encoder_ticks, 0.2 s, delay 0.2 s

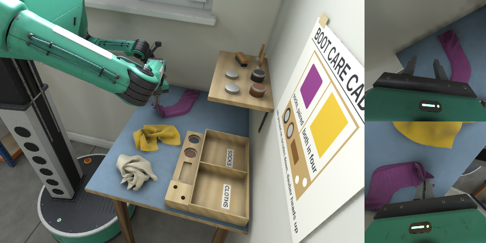R joints 60 -6 -107 77 -118 73 157, 414 162 65, 0 -1 -100, -90 -43 0, 4. L joints -18 24 -10 124 -12 -83 60, 415 362 124, 44 38 -81, 64 -77 -1, 46. Torso joints 840. Base. Camera 547 -704 731, 1 75 -66, 100 5 7
2725,1978,836,2927,704,2877,3832,4,1843,2316,1940,3463,1914,1105,2728,46,840,0,0,2048

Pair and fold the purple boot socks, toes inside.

2745,1959,852,2879,738,2880,3740,0,1842,2317,1940,3463,1914,1106,2728,46,840,0,0,2048
